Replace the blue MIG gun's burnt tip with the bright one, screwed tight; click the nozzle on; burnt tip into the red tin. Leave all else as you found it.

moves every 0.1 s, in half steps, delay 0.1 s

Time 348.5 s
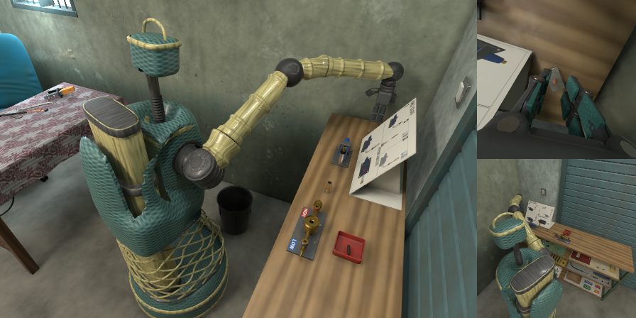C540 R674695560500600500542500591029e556627537

R500498500
hold
R500496500
hold
hold
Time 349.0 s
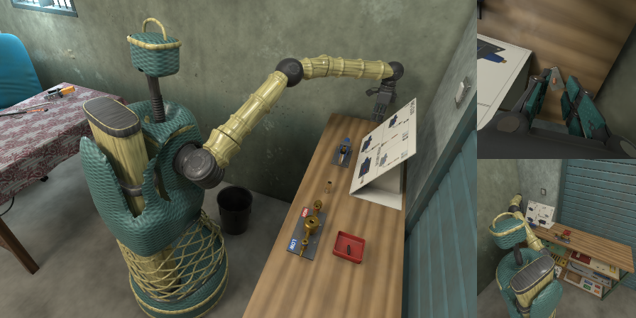C540 R674695560500600500542500591029e556627537

hold
R500518500
R502538500
R502550502
R502550500
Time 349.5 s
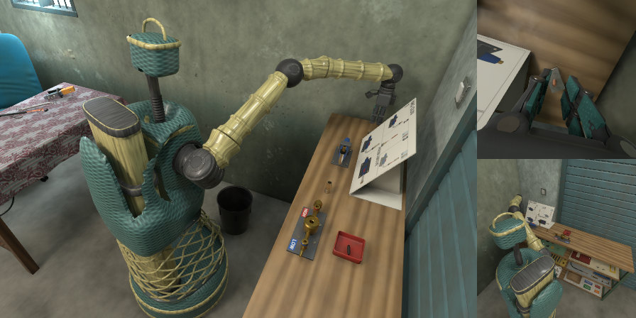C540 R674700560500600500542500591029e556629538

R500542500e502518512
R500532500
R498524502
R498518500
